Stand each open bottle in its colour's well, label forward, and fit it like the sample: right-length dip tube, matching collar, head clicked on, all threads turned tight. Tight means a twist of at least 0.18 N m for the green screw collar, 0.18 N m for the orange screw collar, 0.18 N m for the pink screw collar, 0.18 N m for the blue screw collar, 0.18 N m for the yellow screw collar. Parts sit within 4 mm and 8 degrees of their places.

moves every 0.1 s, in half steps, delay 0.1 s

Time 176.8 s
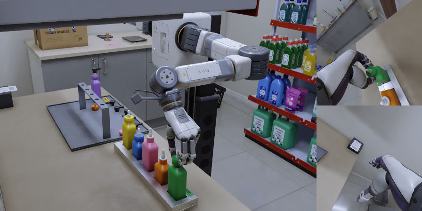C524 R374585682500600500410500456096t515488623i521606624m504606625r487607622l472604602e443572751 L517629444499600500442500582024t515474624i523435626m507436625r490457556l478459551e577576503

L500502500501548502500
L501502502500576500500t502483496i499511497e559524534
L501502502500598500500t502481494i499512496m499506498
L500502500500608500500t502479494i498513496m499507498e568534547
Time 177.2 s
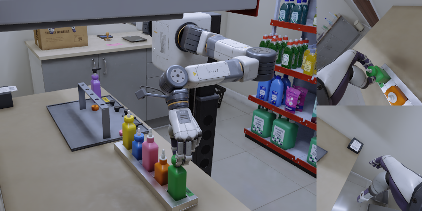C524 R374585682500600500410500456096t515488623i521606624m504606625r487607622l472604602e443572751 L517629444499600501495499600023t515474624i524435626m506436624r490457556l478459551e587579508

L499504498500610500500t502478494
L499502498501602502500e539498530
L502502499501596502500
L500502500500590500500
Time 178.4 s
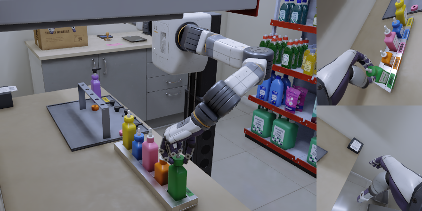C524 R374585682500600500410500456096t515488623i521606624m504606625r487607622l472604602e443572751 L516630444500600500589500455023t515473624i523434626m506436625r490457556l478459551e575575502

L498502501502602499500t501479493
L498502501502560499500
hold
L504502502500504497500
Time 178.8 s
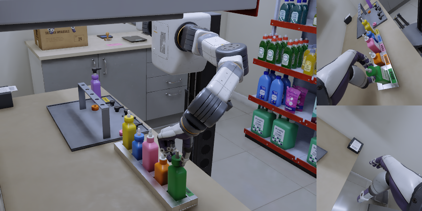C524 R374586682500600500410500456096t515488623i521606624m504606625r487607622l472604602e443572751 L516630444501600500567500426023t515473624i523434626m506436625r490457556l478459551e559573497

Lt500483495i499512496m500505498
Lt500486496i499511497m500503499
Lt500489497i499508498
L500502500500498500500t501496500i499502500m500501500
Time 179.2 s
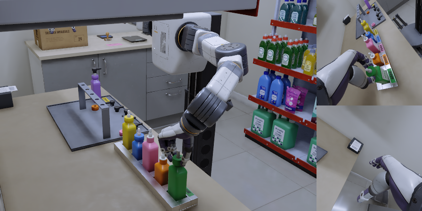C524 R374586682500600500410500456096t515488623i521606624m504606625r487607622l472604602e443572751 L516630444501600500567499425024t514474624i524434626m506436625r490457556l478459551e558573496

L501502502500492500500t501501500i500499500m500499500
L503502500500470500500t501502500i500497500m500497500
L502502499500444500500t501504500i500495500m500495500
L502500499500416500500t501506500i500492500m500491500r500502503l500500503
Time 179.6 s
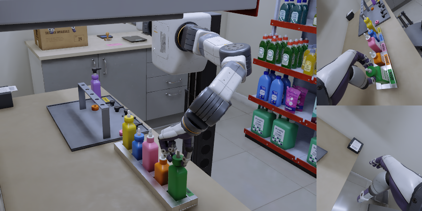C524 R374586682500600500410500456096t515488623i521606624m504606625r487607622l472604602e443572751 L516630444502600500580499441030t515477624i524431626m506433625r490457556l478459551e566574498

L503500500500398500500i500495500m500493500r500501503l500501503
Re498500501 L501498502498390501500t500502500r500502506l501502506e612536556
L500496500497390503500r500501503
L497498500497398503500t500499500r500500502l500500503
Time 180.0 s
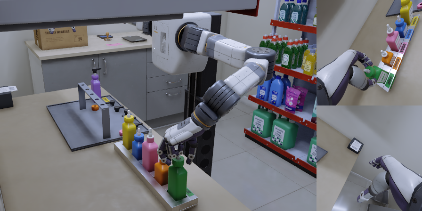C524 R374585682500600500410500456096t515488623i521606624m504606625r487607622l472604602e443572751 L516630444502600501598498519040t515481624i524426626m506426625r490459562l479461557e587579508

L500498500498404501500r500500502l500500502e551512538
L498498501500408503500
L498498501500410503500r500500502
L500502500500410500500r500500502l501500501
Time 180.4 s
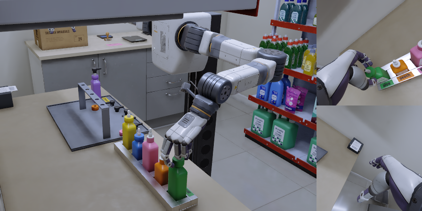C524 R374585682500600500410500456096t515488623i521606624m504606625r487607622l472604602e444571751 L516630444500600501567499574039t515480624i524426626m506426625r490459564l478461559e595580514

L500500500500410500500e492498494
L499500498500406500500
L499500498500402500500r500501501
L499502498499394498500
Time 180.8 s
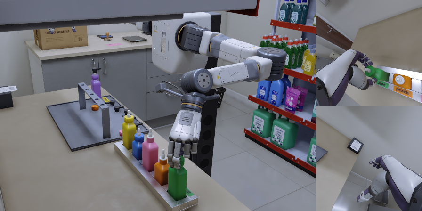C524 R374585682500600500410500456096t515488623i521606624m504606625r487607622l472604602e444571751 L516630444499600501516499599039t515480624i524426626m506426625r490459565l479461559e592578512

L500500497500388497500
L500500497502386499500
L500500500502386499500
L501502502502386499500
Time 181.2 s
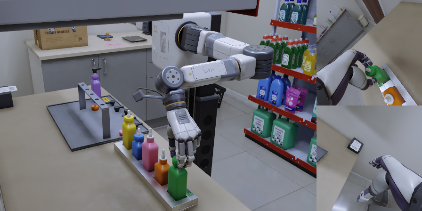C524 R374586682500600500410500456096t515488623i521606624m504606625r487607622l472604602e444571751 L516630444498600500433499574039t515480624i524426626m506426625r490460566l479461559e576575502

L500500500502384499500
Re502500499 L500500500503386497500e401484472
L498500501503406497500
L498498501502450499500
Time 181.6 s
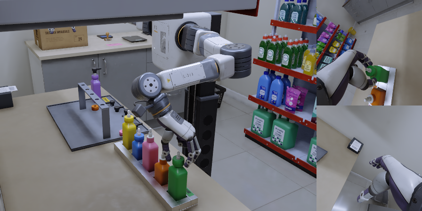C524 R374586682500600500410500456096t515488623i521606624m504606625r487607622l472604602e444571751 L516630444499600500401499512039t515480624i524426626m506426625r490460566l479461559e558572496

hold
L503500500500498500500
hold
L500500500
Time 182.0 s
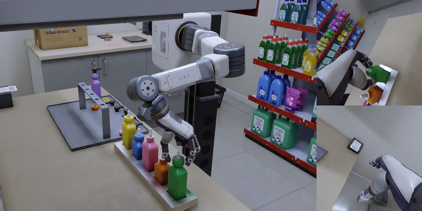C524 R374585682500600500410500456096t515488623i521606624m504606625r487607622l472604602e444571751 L516630444499600500400499510039t515480624i524426626m506426625r490460566l479461559e556572496

Lt500495500i500506499m500505500
L500500497
L502500496i500506500m500505500
Lt500496500i500504500m500505500
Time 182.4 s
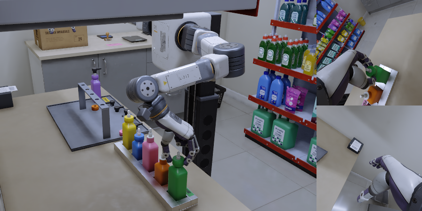C524 R374585682500600500410500456096t515488623i521606624m504606625r487607622l472604602e444571751 L516630444499600500400499510030t515476624i524432625m506431625r490460566l479461559e556572496

L500500500500514500500
L500500500500540500500t500498500i500501500m500501500
L500500500500568500500t500491498i499505499m500503499r500500498l500500499
L503502500500592500500t501484495i499509497m500506497r500500497l500500497
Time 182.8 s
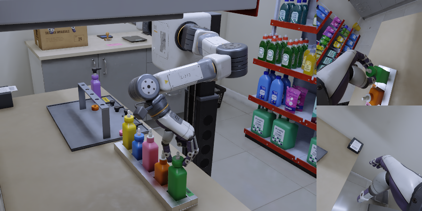C524 R374586682500600500410500456096t515488623i521606624m504606625r487607622l472604602e444571751 L516630443500600500406499535026t516475624i524433626m506434625r490460565l479461559e562573497

L503502500500606500500t501481494i499510497m500507497r500500497
L500500500500614500500t501481495i499512497m500508497r500500497l501500497e597520538
L500500500500612500500r500500497
Re497504500 L500500500500614500500r500500497l501499498e590528549
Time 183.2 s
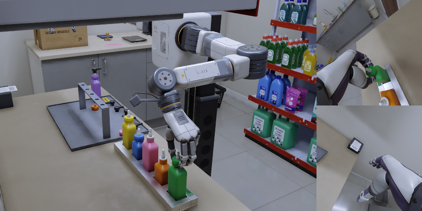C524 R374585682500600500410500456096t515488623i521606624m504606625r487607622l472604602e443572751 L517630443501600501467499594024t515473624i524433625m506435624r490460561l479460555e580576504

L500500500501612502500r500500497l500500498
L500500500500612503500
L500502500500604503500r500499497l500500498
L500500500500596503500e530492522
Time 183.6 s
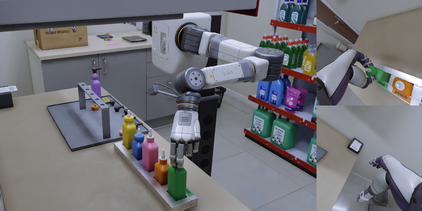C524 R374585682500600500410500456096t515488623i521606624m504606625r487607622l472604602e443572751 L517630444501600501534499594023t515473624i524433625m506435624r490460558l479460553e594580513

L500500497501588502500
L500500497500586500500r500499499l500499499
L500500497498584501500
L500500500500586500500
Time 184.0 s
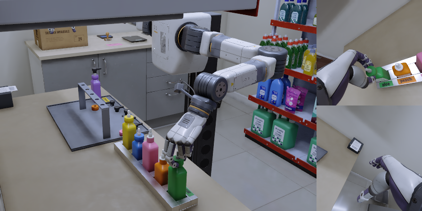C524 R374586682500600500410500456096t515488623i521606624m504606625r487607622l472604602e443572751 L516630443501600500582499558023t515473624i524433625m506435624r490459557l478459552e594578514

L500500500500590500500m500507498r499498499l500499499
L500502500500596500500
L500502500500602500500
L500502500500608500500
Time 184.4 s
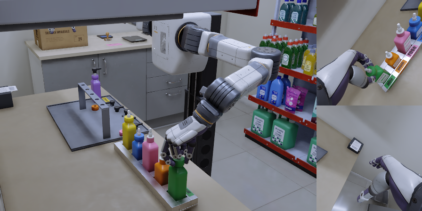C524 R374585682500600500410500456096t515488623i521606624m504606625r487607622l472604602e443572751 L517630443501600500600499495023t515473624i524434625m506435625r490457556l478458551e584577506

L498502501500614500500
L497502500500614500500
L497500500500586500500
L498500501502544499500
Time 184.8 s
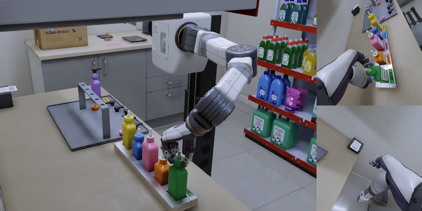C524 R374586682500600500410500456096t515488623i521606624m504606625r487607622l472604602e444572751 L516630443499600499571500429023t515473624i524433625m506435625r490457556l478458551e561574497

hold
hold
hold
hold
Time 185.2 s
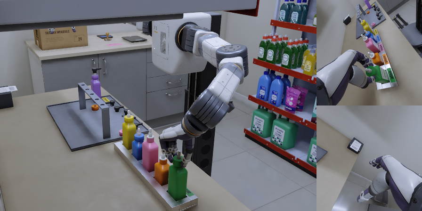C524 R374585682500600500410500456096t515488623i521606624m504606625r487607622l472604602e443572751 L517630444500600500567500426023t515473624i524433625m506435625r490457556l478458551e559574497

hold
L499502498
hold
hold
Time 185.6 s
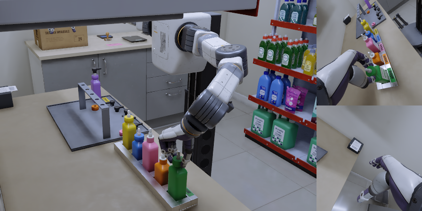C524 R374585682500600500410500456096t515488623i521606624m504606625r487607622l472604602e443572751 L516630443500600500567500426023t515473624i524434625m506435625r490457556l478458551e558574496

Lt503482495
hold
Lt502487497i498508498m500505499
Lt500496499i499502499m500501499
L500500500500492500500t500501500i500499500m500499500
L500500500500468500500t500503500i501497500m500496500
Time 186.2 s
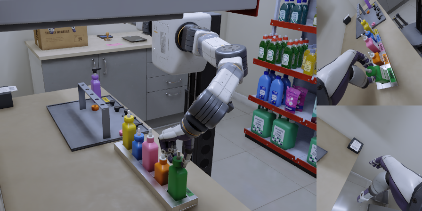C524 R374586682500600500410500456096t515488623i521606624m504606625r487607622l472604602e443572751 L516630443500600500568500427026t515474624i524433625m506434625r490457556l478458551e559574497

L500500500500440500500t500505500i500495500m500494500
L503500500500414500500t500507500i500494500m500492500r500501502l500501501
L503500500498398501500t500504500m500495500r500502506l501502505
Re498500501 L501498502498392501500r500501504l501501504e611526555
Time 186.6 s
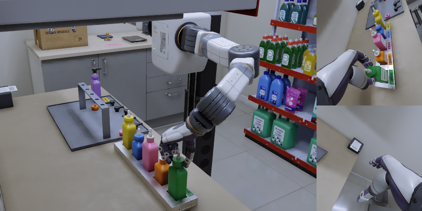C524 R374585682500600500410500456096t515488623i521606624m504606625r487607622l472604602e443572751 L516631443502600500593499464038t515480624i524427625m506427625r490458557l478459552e578576503

L498498501498392501500r501503504l501501506
L496498501500400503500r500502504
L498498501498406501500l501501503
L500498500498412501500r500500502l500500502e534498526
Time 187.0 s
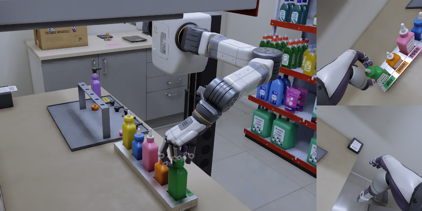C524 R374585682500600500410500456096t515488623i521606624m504606625r487607622l472604602e443572751 L516631443501600500591499542040t515481624i524426626m506426625r490461564l479461559e593578512

L500500500498414501500r500499502l500500501
L499500498500418503500
L499502498500414500500
L499500498500410500500e484496488
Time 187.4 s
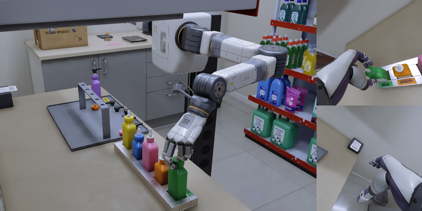C524 R374585682500600500410500456096t515488623i521606624m504606625r487607622l472604602e444571751 L517631444501600501551499586040t515481624i524426626m506426625r490460566l479461559e595577514

L499500498500404500500
L499500498500398500500
L499500498499392498500
L500500500500388497500
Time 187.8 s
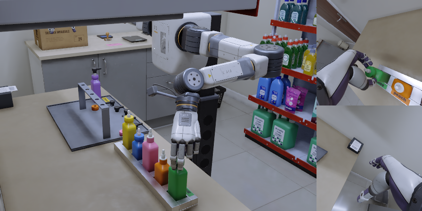C524 R374585682500600500410500456096t515488623i521606624m504606625r487607622l472604602e444571751 L516630443499600500492500600040t515481624i524426626m506426625r490460566l479461560e586576507

L502500499502388499500
L500500500502388499500
L500502500502388499500
Re502500499 L500502500502388499500e402494469
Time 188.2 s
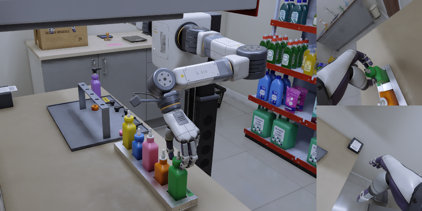C524 R374585682500600500410500456096t515488623i521606624m504606625r487607622l472604602e444571751 L516630443499600500418500557040t515481624i524426626m506426625r490460566l479461560e568575499

L500500500502390499500
Re500502500 L498498501502396499500e413490483
Re502502499 L500502503503410497500e427482489
L500498500502446499500
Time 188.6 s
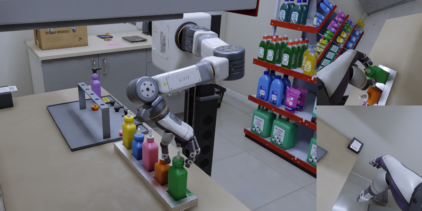C524 R374585682500600500410500456096t515488623i521606624m504606625r487607622l472604602e444572751 L516631443500600500400500495040t515481624i524426626m506426625r490460566l479461560e551573495

L500498500500480500500
hold
L501500502500500500500
hold
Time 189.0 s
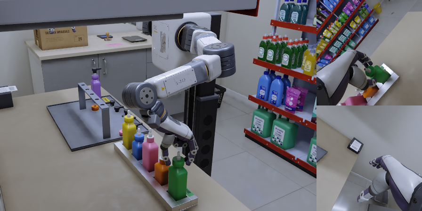C524 R374585682500600500410500456096t515488623i521606624m504606625r487607622l472604602e444572751 L516631444500600500402500479040t515481624i524426626m506426625r490460566l479461560e549572495

Lt500493500i499508500m500507500
Lt500488500i499513500m500512500
Lt500489500i500511500
Lt500493498i500503499m500502499l500500499
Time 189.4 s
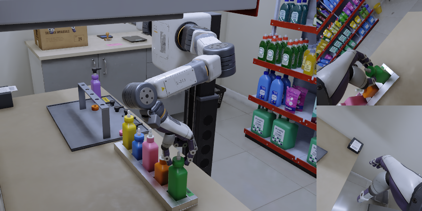C524 R374585682500600500410500456096t515488623i521606624m504606625r487607622l472604602e444572751 L516630444500600500402501479026t515475625i524434626m506434626r490460566l479461560e549572495

Lt502480493i499507496m499506496r500500497l500500497
Lt503469488i498513495m499512494l501500497
L500500500500506500500i498515495m499513494r500500497
L500500500500530500500t504471489i497518495m500515494r500500497l501499498
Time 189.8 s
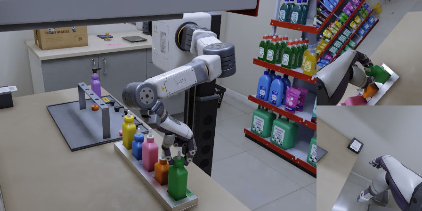C524 R374585682500600500410500456096t515488623i521606624m504606625r487607622l472604602e444572751 L516631443500600501402500479023t515471624i524433625m506434625r490460563l479461557e549572495

L502500499500560500500l501499498
L503500500500586500500r500500497l500500498
L501500502500602500500t502470488r500500497l500500498
L500500500500610500500
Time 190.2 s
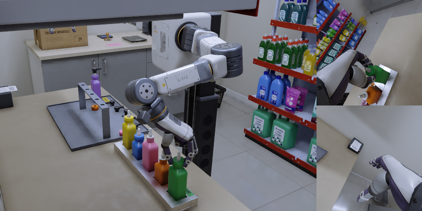C524 R374586682500600500410500456096t515488623i521606624m504606625r487607622l472604602e444572751 L516631443501600500403501525023t517472624i524433626m506435624r490460560l479460554e561573497

L500500500500612500500m499513495r500499498l500499498
L500500500501612502500
Re498500501 L501500502501610502500e596526544
L501500502500610500500t501471489i498518494r500499499l500499499
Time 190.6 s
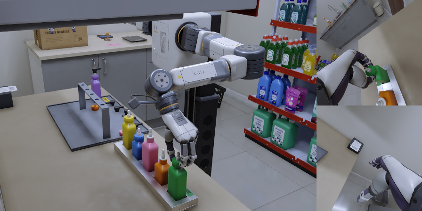C524 R374586682500600500410500456096t515488623i521606624m504606625r487607622l472604602e444572751 L516631443501600501450500587023t517472624i523433626m505435625r490459558l478459552e580576504

L500500500498612501500
L500500500501610502500e569524549
L502502499501606502500r499499499e551508538
L500502500500596503500e530488522
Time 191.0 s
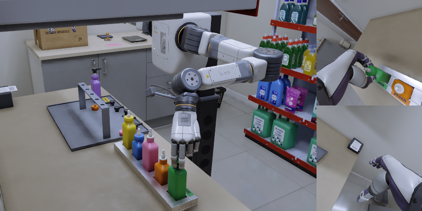C524 R374585682500600500410500456096t515488623i521606624m504606625r487607622l472604602e444571751 L516631444501600500526500597023t516472624i524433626m505435625r490458557l478458551e594580513

L502502499501588502500
L500498497501584502500
L500500497501584502500
L500500497500582500500
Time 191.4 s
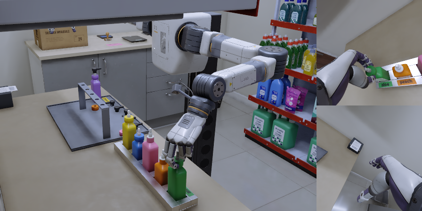C524 R374586682500600500410500456096t515488623i521606624m504606625r487607622l472604602e444571751 L516631443500600500578500563023t516472624i524433626m505435625r490458556l478458551e595579514

L500500500500576500500
L500500500498566501500t500471489r500499499
L500500500500558500500
L500500500500556500500
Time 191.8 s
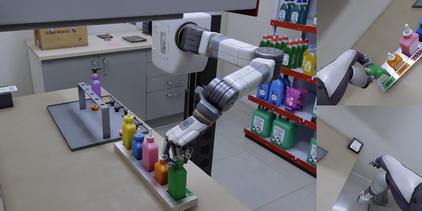C524 R374585682500600500410500456096t515488623i521606624m504606625r487607622l472604602e444571751 L517631443500600499598501517022t519472624i524433626m505437624r490457556l478458551e588578509

L498500501500548500500t495470488m501510495
L500500503500534500500
L501500502500498500500
Lt491470488m501508496
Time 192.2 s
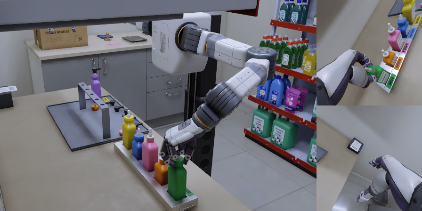C524 R374586682500600500410500456096t515488623i521606624m504606625r487607622l472604602e444571751 L516631443499600499600501491022t522472624i523432626m505438624r490457556l478458551e584577506

hold
L500500500t491471488
hold
hold
